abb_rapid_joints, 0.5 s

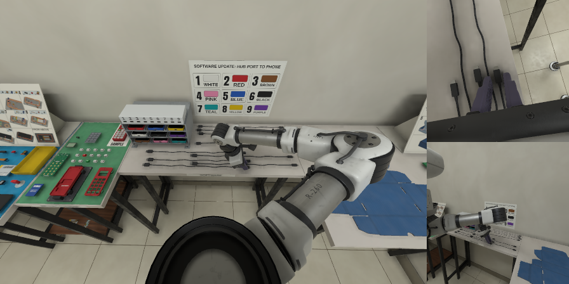R joints 62 99 -111 122 73 -94 154, 634 -143 23, -2 -50 -87, -100 4 0, 20. Torso joints 650. Base. Head 0 49. Camera 248 0 619, 66 0 -75, 0 -100 0
MoveAbsJ [61.6,99.4,-110.9,122.0,73.3,-94.1,153.6], vmax, fine, tool0;
g_MoveTo 20.1;
Set_torso [650.0];
Set_base [0.0,0.0,0.0];
Set_head [-0.1,48.7];

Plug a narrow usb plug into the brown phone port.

MoveAbsJ [62.3,99.0,-111.6,122.0,72.3,-93.5,153.2], vmax, fine, tool0;
Set_base [-0.1,0.1,0.0];
Set_head [-0.2,48.7];
